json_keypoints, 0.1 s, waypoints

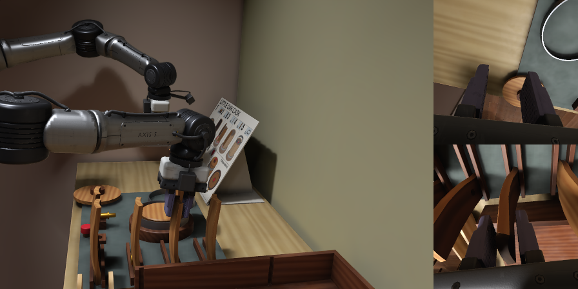R 589 -385 163, -14 -1 -99, 99 2 -14, 25. L 605 121 211, 0 14 -99, 0 -99 -14, 40. Base. Camera 446 -1243 548, 24 93 -27, 97 -23 6
{"right": {"points": [606.5, -384.1, 282.0, 566.8, -385.3, 166.5, 611.5, -384.3, 160.0]}, "left": {"points": [604.4, 105.0, 329.5, 604.6, 91.8, 206.5, 604.4, 150.8, 214.6]}, "base": [0.0, 0.0, 0.000]}

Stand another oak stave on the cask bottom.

{"right": {"points": [606.0, -385.1, 277.9, 578.9, -385.9, 160.5, 598.7, -385.6, 157.7]}, "left": {"points": [604.2, 105.3, 329.5, 604.4, 91.8, 206.5, 604.4, 151.0, 214.5]}, "base": [0.5, 0.0, 0.000]}
